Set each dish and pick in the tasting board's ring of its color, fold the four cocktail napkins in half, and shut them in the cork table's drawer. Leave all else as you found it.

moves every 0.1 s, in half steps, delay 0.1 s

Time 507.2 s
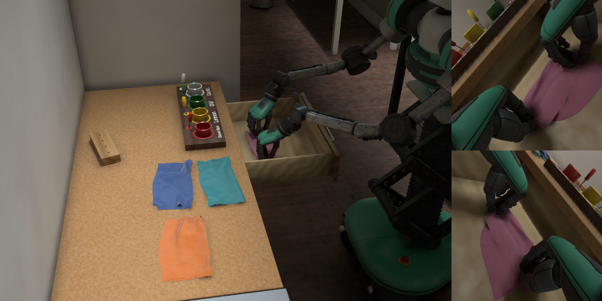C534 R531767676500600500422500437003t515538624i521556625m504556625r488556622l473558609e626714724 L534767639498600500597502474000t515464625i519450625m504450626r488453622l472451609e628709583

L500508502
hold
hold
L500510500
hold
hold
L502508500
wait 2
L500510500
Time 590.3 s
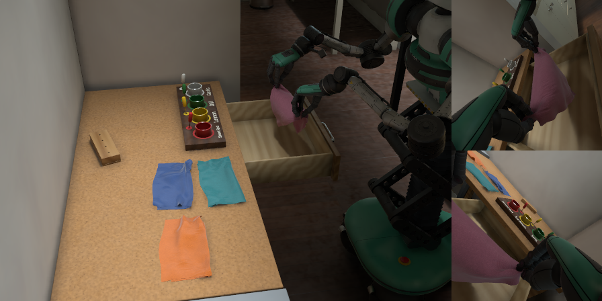C534 R545720689473596496413474458000t513544623i526548625m503549625r487547621l472549610e645715739 L562721634473596496569517429000t516458622i521444625m504447625r488451621l473449609e632689544

hold
hold
hold
hold
hold
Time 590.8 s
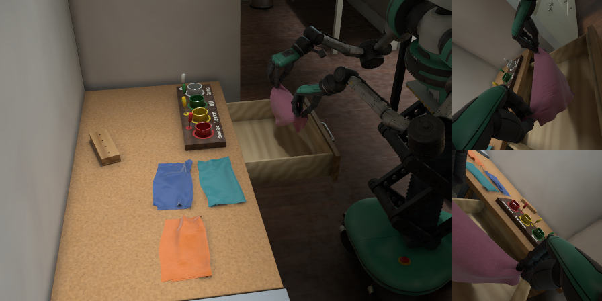C534 R545720689473596496413474458000t513544623i526548625m503549625r487547621l472549610e645715739 L562721634473596496569517429000t516458622i521444625m504447625r488451621l473449609e632689544

hold
hold
hold
hold
hold
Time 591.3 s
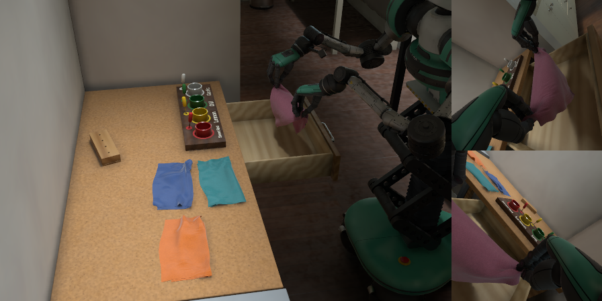C534 R545720689473596496413474458000t513544623i526548625m503549625r487547621l472549610e645715739 L562721634473596496569517429000t516458622i521444625m504447625r488451621l473449609e632689544

hold
hold
hold
R498504500 L498504500500500498500
R496510499500500498500 L496510499
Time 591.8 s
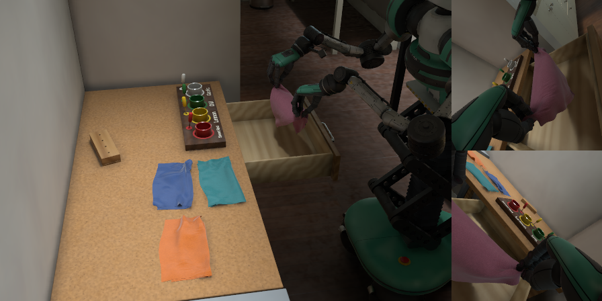C534 R545720689473596496413474458000t513544623i526548625m503549625r487547621l472549610e645715739 L562721634473596496569517429000t516458622i521444625m504447625r488451621l473449609e632689544

R492520497501500496500 L492520499501500494500
R490528497501500496500 L488530498501500492500
R486534496501500496500 L486534498501500492500
R486536498501500494500 L484536498501500492500
R484536498 L482534498501500492500
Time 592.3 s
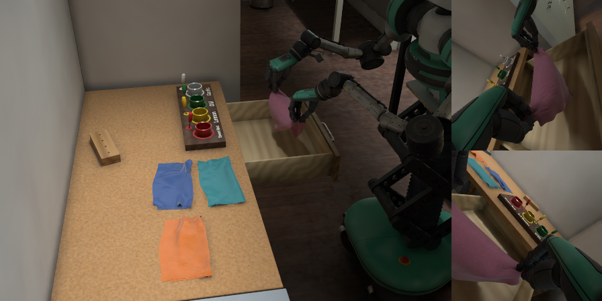C534 R543726688475597497413476458000t513544623i526548625m503549625r487547621l472549610e644716738 L560727634478597497569514429000t516458622i521444625m504447625r488451621l473449609e632691545

R482534498501500496500 L480534497501500492500
R480534495502500496500 L480532497501498494500
R478532495502500496500 L478532495501498492500
R478532495 L476532497501500492500
R476532497500500498500 L474530495501500494500
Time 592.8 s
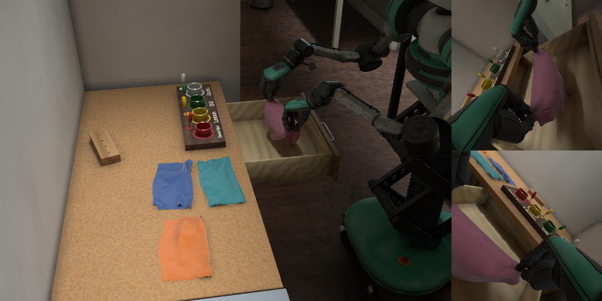C534 R538735688479598498412481457000t513544623i526548625m503549625r487547621l472549610e641716735 L556735633485599497571509430000t516458622i521444625m504447625r488451621l473449609e630693548

R476532497 L476530497501500494500
R476532497500500498500 L476530497503500494500
R476530497500500498500 L474530497503500494500
R474528497 L474530495501500494500
R474528495 L474528495501500494500
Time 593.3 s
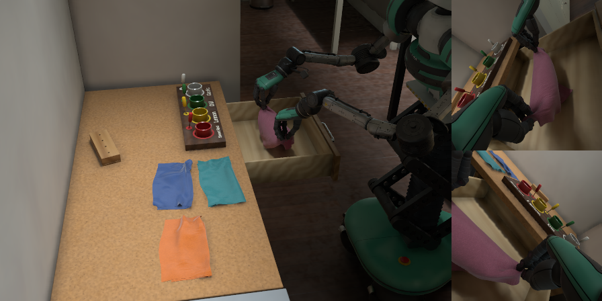C534 R532743687482598498411483457000t513544623i526548625m503549625r487547621l472549610e637717732 L549743632490600499571506430000t516458622i521444625m504447625r488451621l473449609e628694553

R474528497 L474528497501500496500e486498518
R474528497 L472528496
R472528496 L472528496
R472528496500500502500 L472526494500500498500
R472526496 L472526496
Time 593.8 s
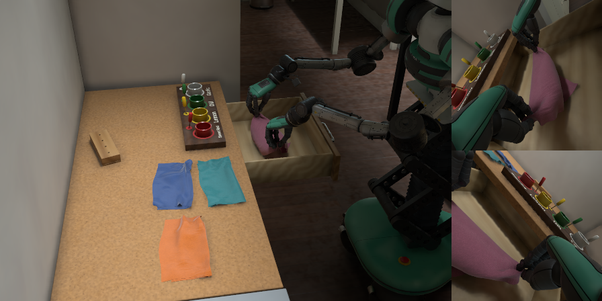C534 R525750686482598498411483457000t513544623i526548625m503549625r487547621l472549610e633717728 L543751631494600499571504430000t516458622i521444625m504447625r488451621l473449609e625694558

R472526494499500504500 L470526494
R472526494499500504500 L470526496
R472526496499500504500 L472524496
R470524496499500504500 L470524496
R472526496499500504500 L470524496
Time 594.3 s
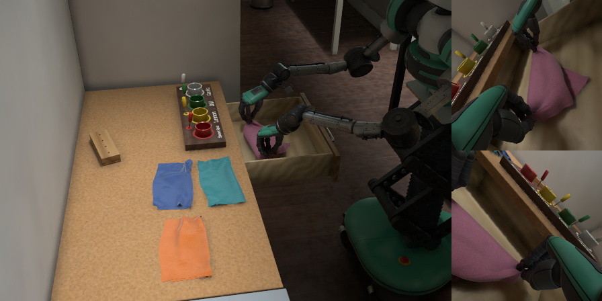C534 R518757685480598498412481457000t513544623i526548625m503549625r487547621l472549610e628716723 L535758630495600499571503429000t516458622i521444625m504447625r488451621l473449609e622695565

R472524496499500504500 L472524496
R476520495499502504500 L476518497500500500500
R480514497499502504500 L480516497
R488510498499500504500 L486510498
R492506499 L492506499
